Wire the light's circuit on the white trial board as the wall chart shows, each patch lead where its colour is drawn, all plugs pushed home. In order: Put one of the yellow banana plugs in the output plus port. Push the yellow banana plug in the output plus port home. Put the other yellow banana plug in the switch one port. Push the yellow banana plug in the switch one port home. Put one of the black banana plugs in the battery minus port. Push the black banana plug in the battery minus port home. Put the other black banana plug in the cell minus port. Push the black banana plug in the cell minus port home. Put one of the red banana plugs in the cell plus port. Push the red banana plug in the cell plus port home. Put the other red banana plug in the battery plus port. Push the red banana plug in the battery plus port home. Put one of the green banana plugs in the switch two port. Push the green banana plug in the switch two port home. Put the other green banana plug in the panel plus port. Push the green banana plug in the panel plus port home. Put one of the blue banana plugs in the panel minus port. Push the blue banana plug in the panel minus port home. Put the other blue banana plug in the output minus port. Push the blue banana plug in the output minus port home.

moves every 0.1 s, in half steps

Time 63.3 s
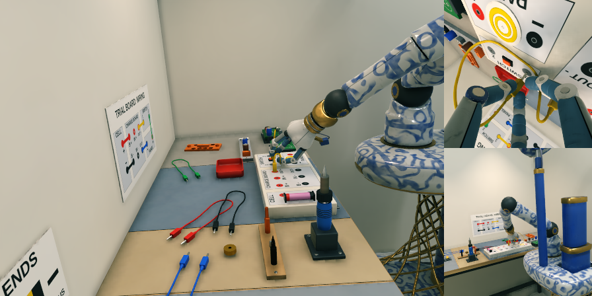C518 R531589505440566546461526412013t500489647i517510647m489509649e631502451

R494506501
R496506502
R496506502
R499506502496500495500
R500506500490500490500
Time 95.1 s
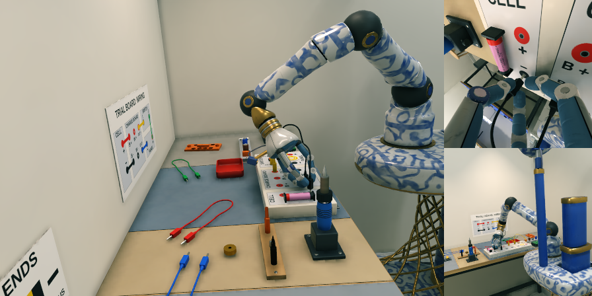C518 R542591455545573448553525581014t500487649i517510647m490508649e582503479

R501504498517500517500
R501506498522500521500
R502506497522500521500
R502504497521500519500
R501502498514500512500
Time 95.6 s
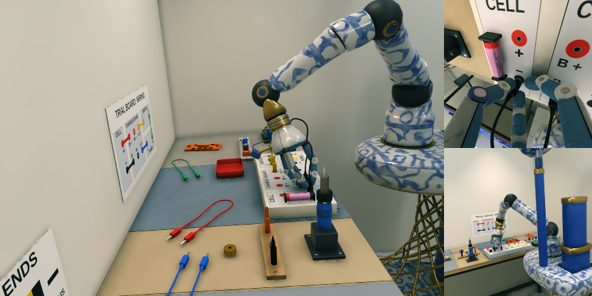C518 R542592454531587462550519585014t500487650i517510647m490508649e592497474

hold
hold
hold
R501500498509500509500t500500497i494497500m499498498
R501498498518500515500t500494496i499500500m494501497
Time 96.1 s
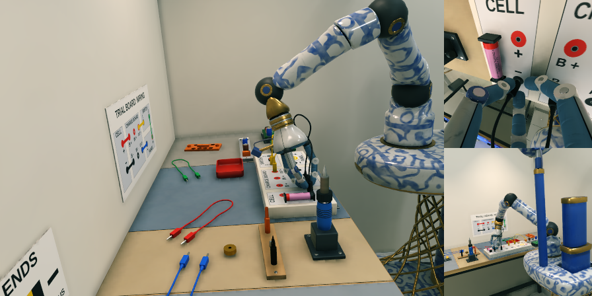C518 R542592455527590466549517586014t500486649i515509647m489508648e594496473

R505496496525500520500t500489496i503502500m489503497
R503492495530500524500t500490496m489504497e563488463
R507490493533500526500t500495500m493503499
R510488490533500526500t500500501m499501501
R511484488528500522500
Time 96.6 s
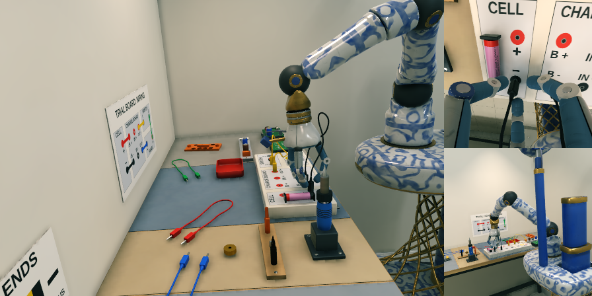C518 R543590454507599492547504588030t500477646i519511647m479511646e610493465

R511482488523500519500
R510486493514500512500
R508490496
Rm501500501
R501498498
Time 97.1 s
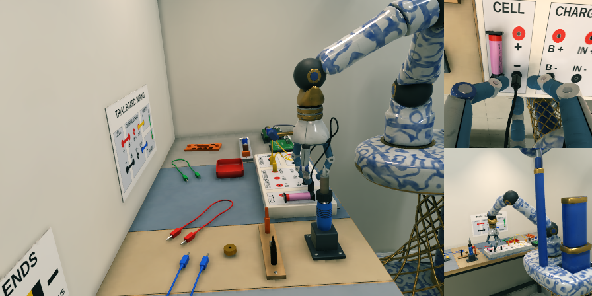C518 R544587452500600500547500588028t500478646i519511647m481511647e619492462

Rm501500500
hold
Rt500502501i497498500m504498500
R500498497t500504501i495497500m505497500
R500496497
Rt500506500i495497500m505497500
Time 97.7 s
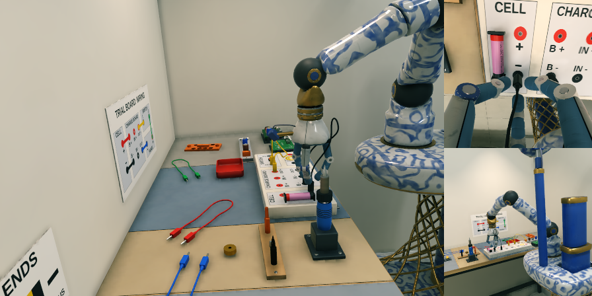C518 R544587452500600500547500588020t500481647i516509647m485509647e619492462

Rt500506500i495497500m505497500
Rt500506500i495497500m505497500
Rt500506499i495497499
Rt500507497i491495495m509494495
R500500500t500503500i498499500m502499500
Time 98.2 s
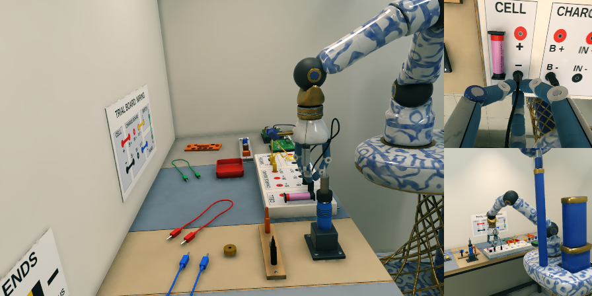C518 R544587452500600500547500588003t500490646i508505646m491505647e619492462

R498506499t500504498i494496497m508496496
R500512500t500508496i491494495m512493493
R500516500i490494494
R500520500t500506497i492496495m510494494
R499524502i493496496m509495495
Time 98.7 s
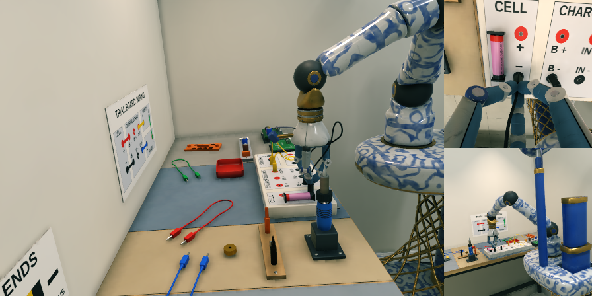C518 R544589452500600499547500588001t500491646i506504645m492504646e618493461

R499522502
R500522500i493495496m510494495
R500520500t500508497i490493494m512493494
R500512500t500509496i488492493m514492492
R500504500m515491492
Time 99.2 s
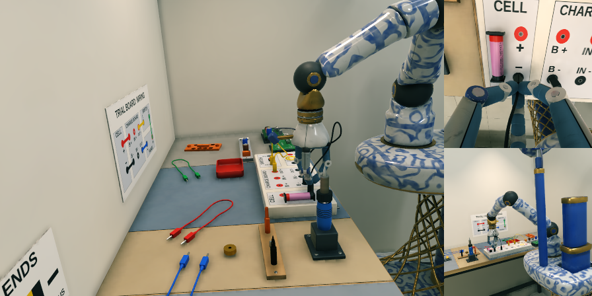C518 R544589452500600499547501588001t500492645i506505645m492505646e618493461

R499502502m514491492
Ri489493493m513492493
Rt500507496i491494494m512493493
Rt500506497i493495495m510494494
R500500500t500505498i494495496m509495495
hold
hold
hold
R500500500
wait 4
Rt500503498i496497497m506496496
Rt500495500i504501500m498501499
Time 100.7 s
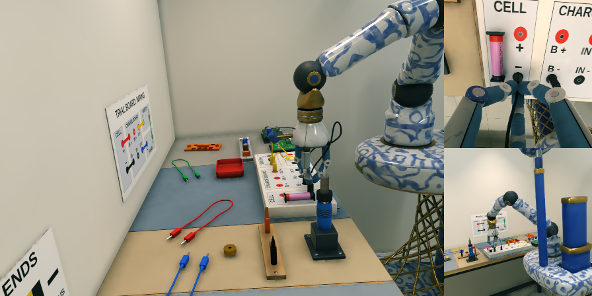C518 R544588452500600500547500588001t500491646i506505646m492504646e618493461

Rt500488501i512506501m490506500
Rt500486501i514507501m488507501
Ri512506501m488507501
Rm494504500
hold
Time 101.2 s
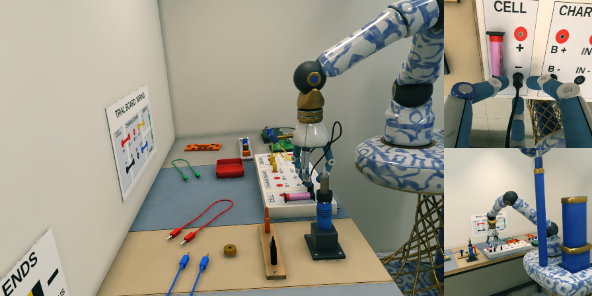C518 R544588452500600500547500588030t500477646i520511646m480511646e618493461

hold
hold
hold
R500482500
R500454500
R500420500m500500501
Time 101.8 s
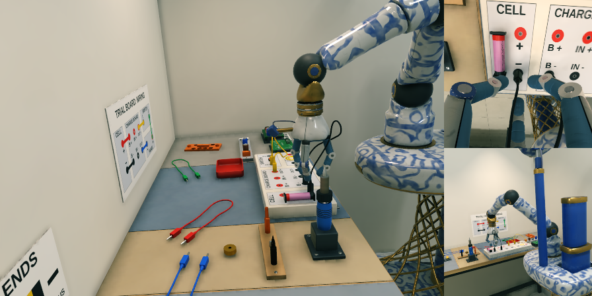C518 R544582452500600500547500588031t500477646i521512647m480512646e619491463

R500390500
R500374500m500499501
R500368503
R496370499500496500500e505478528
R491370496497488500500e494484525
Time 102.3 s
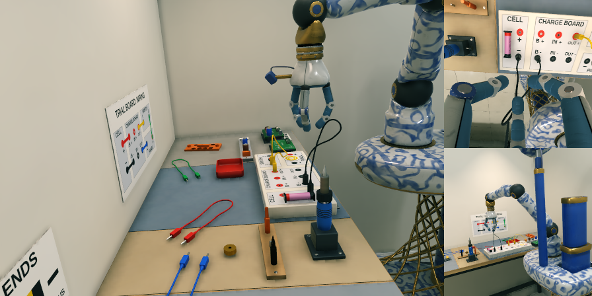C518 R543549451499600499545501590030t500477646i521512646m480511647e623483472

R469388488494476505500
R441414480489460512500
R418458471486448517500
R407506466483442520500
R405540465484438526500
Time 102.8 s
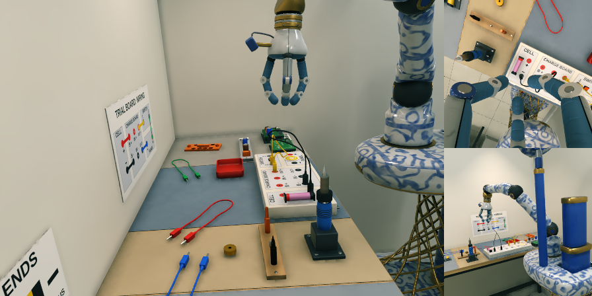C518 R526537445489598486505515599031t500477646i521512646m480511647e612484475

R409556465485438528500
R415562467487438532500
R416564470489436536500
R419564469489438539500e460524501
R419564469491440540500e457528502
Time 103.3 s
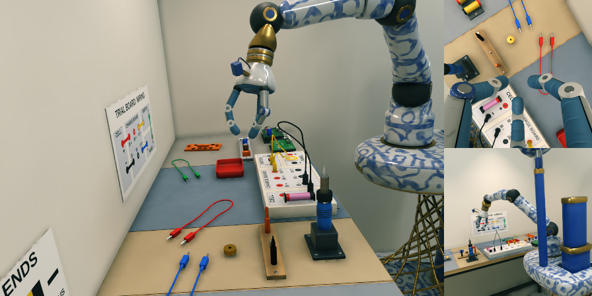C518 R504552436474591467447516584031t500477646i521512647m480511647e600490476

R419564469494442543500
R418566471496442547500
R419572472498446548500
R420578471500450549500
R425586471500452549500
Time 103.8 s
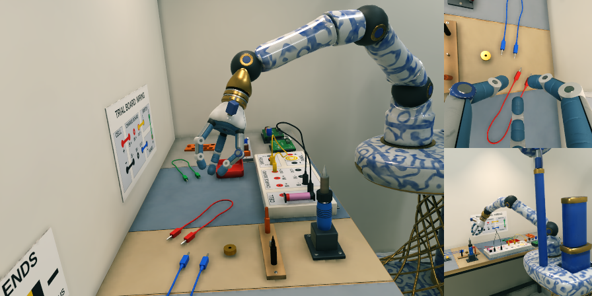C518 R483569427461577450413487548031t500477646i521512647m480511647e585500478

R431596476501456547500
R444604482501466540500
R462606488501478530500e450566511
R479594495502488518500
R491576499
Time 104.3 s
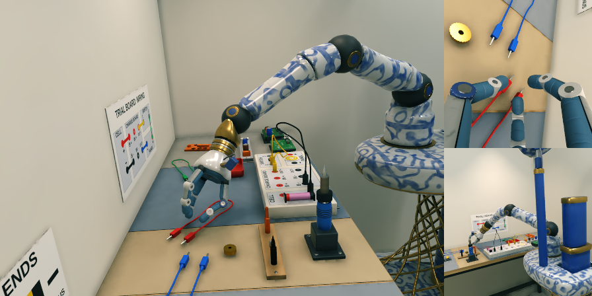C518 R472593423455568442411463527031t500477646i521512647m480511647e572516482

R497548500
R500522500499500502500
hold
R500500503
Rm502500499
R498502499i499500500m502499499
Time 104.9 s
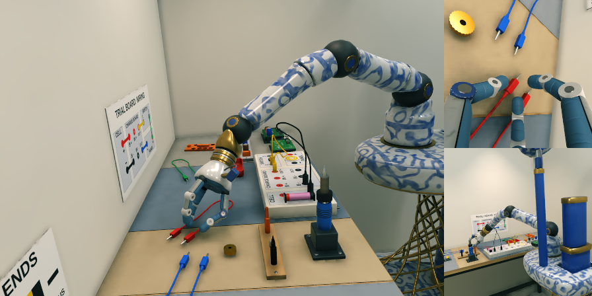C518 R472598423454567442411462527031t500477646i521512647m480511647e570519482

R496504499500498500500t500507498i491495497m510495496
R494506498t500502500i498499500m502499500
R491506499502498501500t500505499i494497498m505497498
R492506497t500511495i486492493m513492493
R492506497t500502499i498499499m502499499
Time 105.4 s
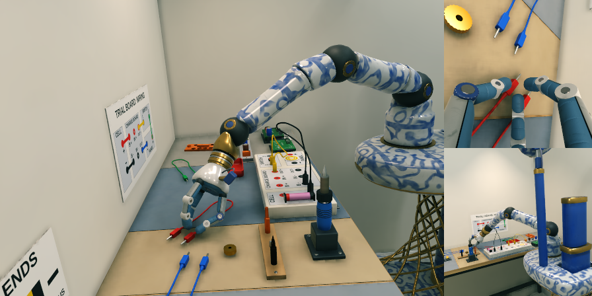C518 R470599423455567441411462525014t500483645i513508644m488507644e569522482

R493506500499498502500t500497502i504502503m494503503
R497510500t500493504i509505505m490506505
R500512500500500500500
R501510498
R500510500
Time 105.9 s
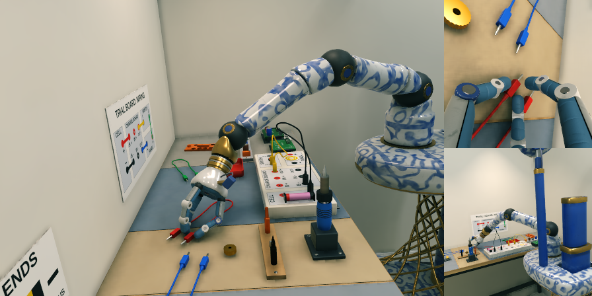C518 R469602423455567441411462525023t500480647i517510647m483510646e568525482

R499510502
R500510500
R500512500
R499498502
Rt500497501
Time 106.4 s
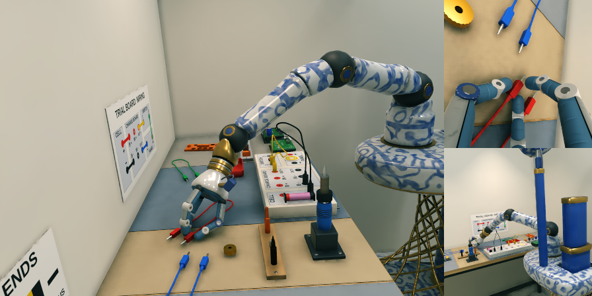C518 R470603423455567441411462525023t500482646i517510647m483510646e568526482

hold
R501500498t500499500
hold
hold
Rt500506500m509495500
Rt500513501
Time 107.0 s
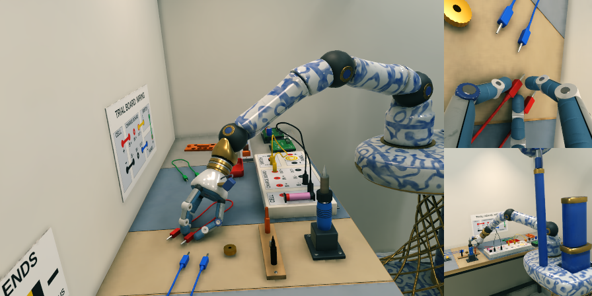C518 R469603423455567441411462525019t500483647i517510647m486508647e568525482

Rt500512501
Rm505496499
Rm508492497
Rm511488494
hold
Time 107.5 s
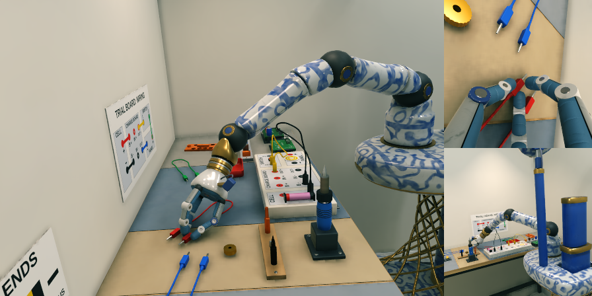C518 R469603423455567441411462525014t500488650i517510647m490508649e568526482

Rm509489495
Rt500507497
hold
hold
R505478503
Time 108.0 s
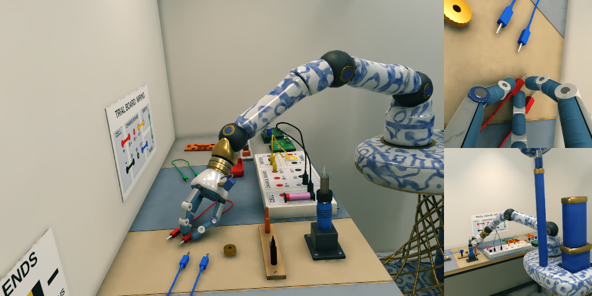C518 R469602423455567441411462525014t500487650i517510647m490508649e568525482

R510454507
R513426509
R515414510
R515414510
R515426510498502496500
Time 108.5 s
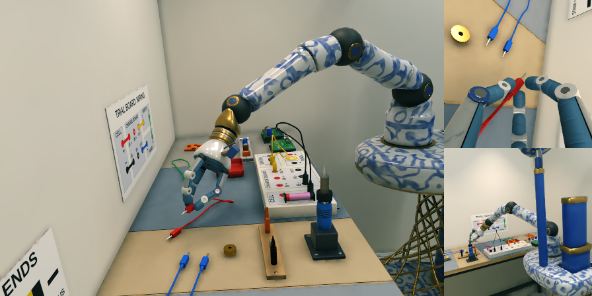C518 R473583425455567441411462525014t500487650i517510647m490508649e573512484

R510444507492510484500
R507460505486516475500
R503480502489512480500
hold
R500498500
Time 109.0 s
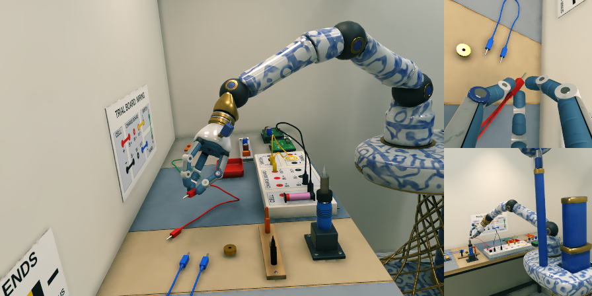C518 R474576426458568440410476535014t500487650i517510647m490508649e575508484

hold
hold
R500492500e503492495
R500478500e503480495
R500464500e501464498
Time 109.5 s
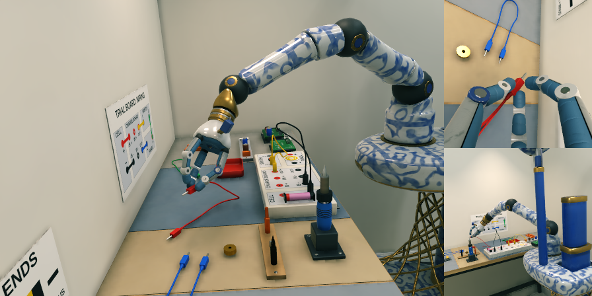C518 R474573426458568440409475535014t500487650i517510647m490508649e575506484

R499452502e502454501
R499442502e503448500
R500444500e503450500
R500450500e502452501
R500452500e502452501
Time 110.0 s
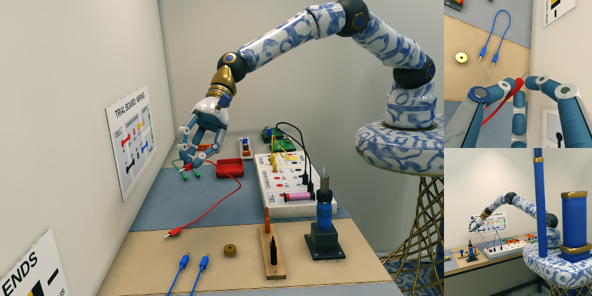C518 R474559426458568440410475535014t500487650i517510647m490508649e575494484

R502452501e502452501
R502456501e500454500
R500458500e500456500
R500458500e500456500
R500466500e498458499
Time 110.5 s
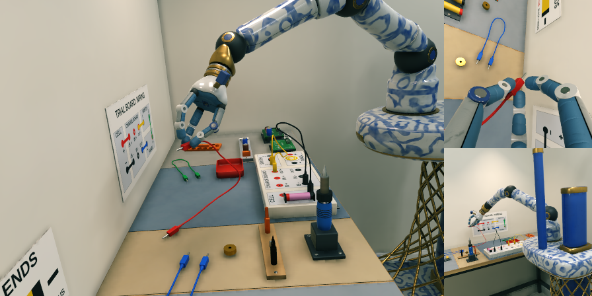C518 R474548426458568440410475535014t500487650i517510647m490508649e575482484

R500480500e498474499
hold
hold
hold
hold
hold
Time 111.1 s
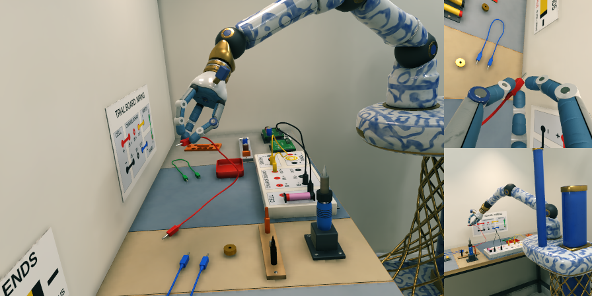C518 R474547426458568440410475535014t500487650i517510647m490508649e575479484

R507504515488516479500
R515512530477532457500
R518516537472540443500
R517516534473540442500
R515516530474540440500
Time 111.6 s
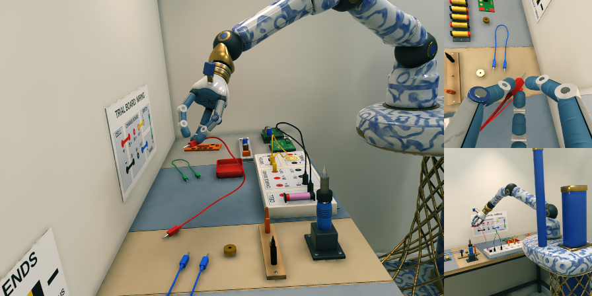C518 R478550432467570437420515558014t500487650i517510647m490508649e574479487

R515514530475542438500
R514514532478542438500
R515514530481542437500
R515514530485544435500
R515514530486544436500
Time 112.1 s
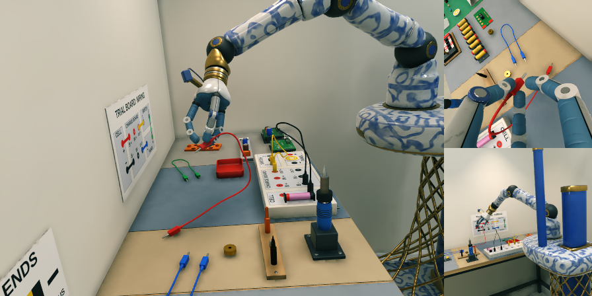C518 R482554440482572433469561573014t500487650i517510647m490508649e570482491

R515514530487544435500
R512514531489544436500e483526510
R514514532492542435500
R517514532495542435500
R517516534497544434500
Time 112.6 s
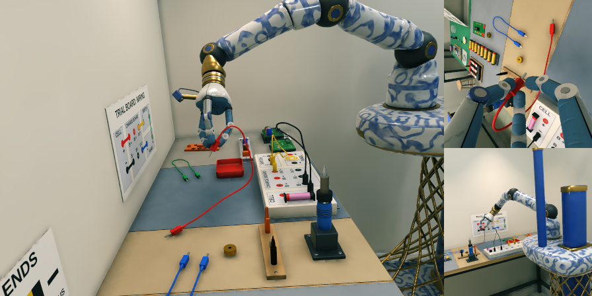C518 R486558448497572431536565566014t500487650i517510647m490508649e566488495

R516518536500544434500
R518520540502542435500
R523522548502540438500
R535532569501528457500
R545540588501512478500e502482518
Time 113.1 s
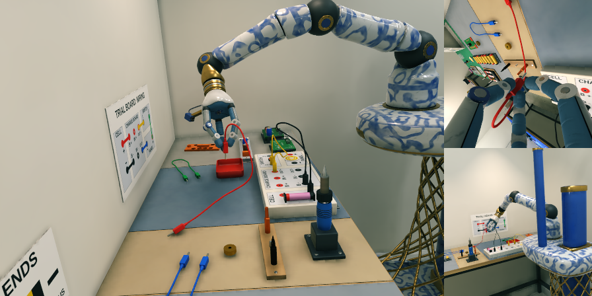C518 R493564460510570430583532545014t500487650i517510647m490508649e562491500

R553546599
R557548596501500498500
R565550585
R571550565
R572540516
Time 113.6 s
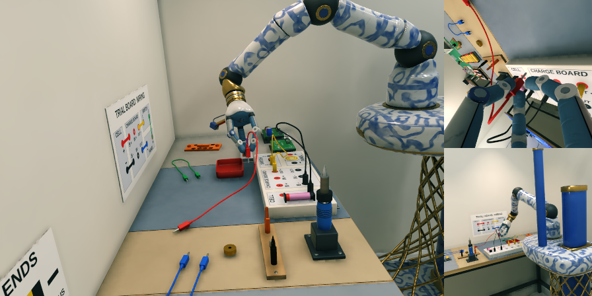C518 R508577483511570429585530543014t500487650i517510647m490508649e564485506

R567528471
R554514438
R540504426e525480454
R529498425e524484456
R525496430e521486463
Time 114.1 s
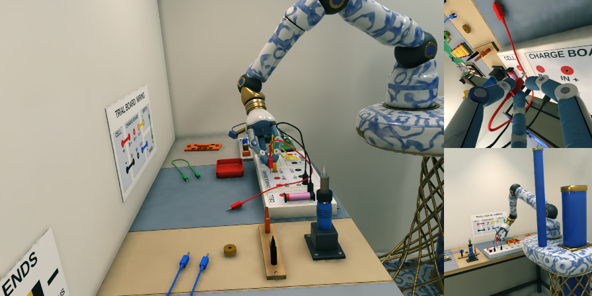C518 R521580469511570430585530544014t500487650i517510647m490508649e570479497

R522498437e518488471
R519500445e516490474
R516506457e509498480
R511514471
R506524485
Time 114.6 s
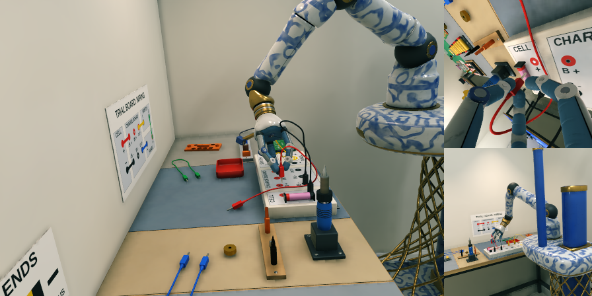C518 R526582457512571430585529544014t500487650i517510647m490508649e573477491

R501526496
R499516502
R499506502
hold
hold
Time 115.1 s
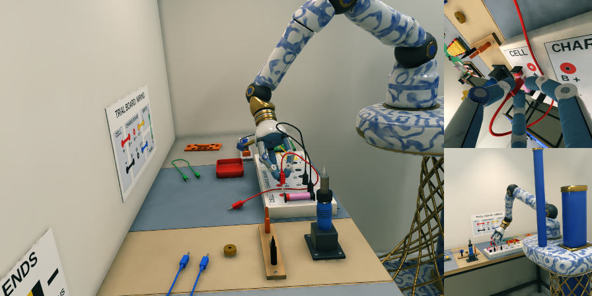C518 R526585456512571430585529544014t500487650i517510647m490508649e571480490

hold
R500502503
R499504502
R498506503501500498500
R498506503502500497500
R498506503
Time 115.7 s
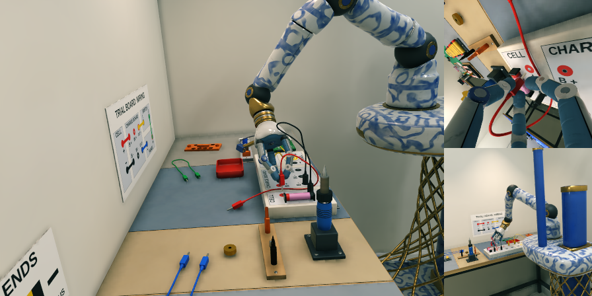C518 R526587457512571431585528544014t500487650i517510647m490508649e571481490

R498506503501500498500
R499508502
R501510498
R502508497
R503506495
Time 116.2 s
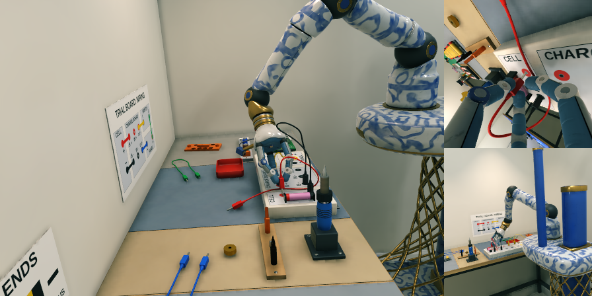C518 R525589457513571431586527544014t500487650i517510647m490508649e570483490

R505506496
R504506498
R501506498507500500500
R498506499513500502500
R500504497524500505500
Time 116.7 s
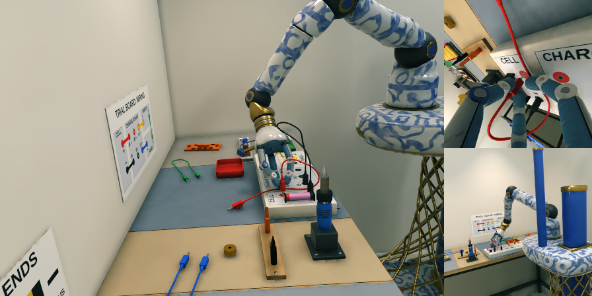C518 R526590456513574434585526545014t500487650i517510647m490508649e571482488

R501504498530500506500
R502506497531500508500
R501508496527500507500
R500504497517500504500
hold
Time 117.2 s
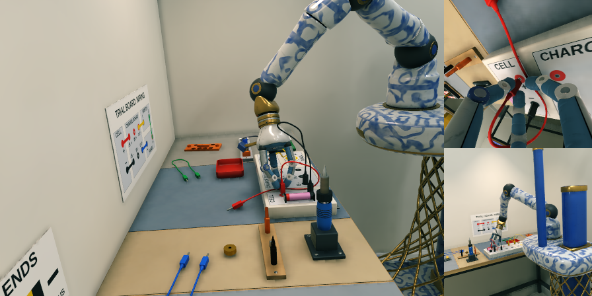C518 R526591456508587452584520550014t500487650i517510647m490507649e577479480

hold
R500500500513500502500t500506498m506493496
R501496498525500503500t500502499m502497499e532498459
R502494494534500504500t500499500m499500500
R500494493540500506500t500499500i501501500m499501500
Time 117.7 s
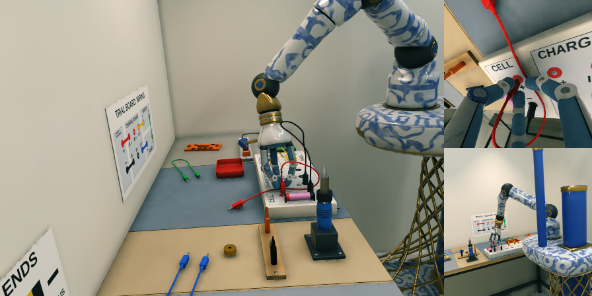C518 R526591456507593465584514553016t500486650i517510647m489508649e583478473

R503492490541500507500t500498500i502501500m498501500
R505488486541500507500t500498499i503502500m498501499
R503484485536500508500t500494498i506503500m494502499
R503484485530500506500t500491498i509505500m491504499
R504486491519500504500t500494498i506504500m491503498
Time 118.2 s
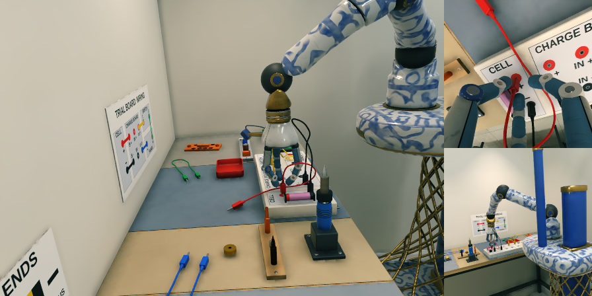C518 R526588453501600497583501555028t500479649i523513647m484510648e595482459

R503490492i503502500
Rt500501499i499499500m496501498
Rt500501499i497498500m497500499
Ri496497500m498500499
Ri496498500m499500500
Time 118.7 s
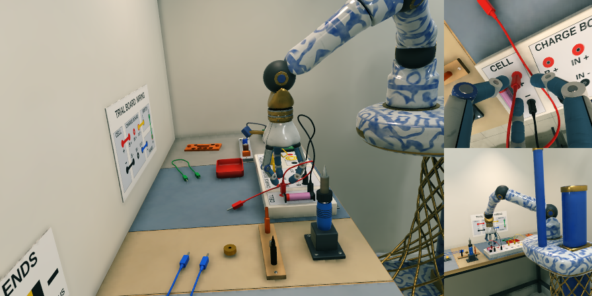C518 R527587453500600501583500555033t500478647i524514647m479512645e596482458

Rt500501500i498499500m497501501
R501498498t500505500i495498500m501499501
Ri495497500m502499501
R501498498t500505500m504499501
R501498498t500505500i495497500m504498500
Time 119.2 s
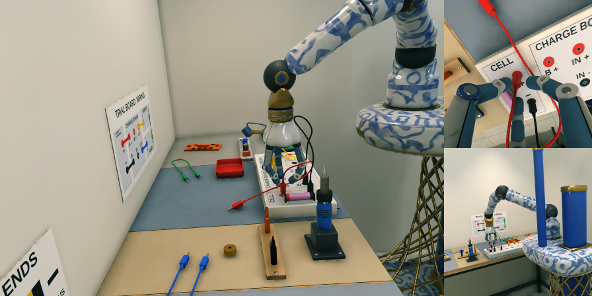C518 R527587452500600501583500555024t500483647i518510647m480511647e597482458

Rt500505500i495497500m504498500
Rt500505500i495497500m505497500
Rt500505500i495497500
Ri495497500m504497500
Rm504497500
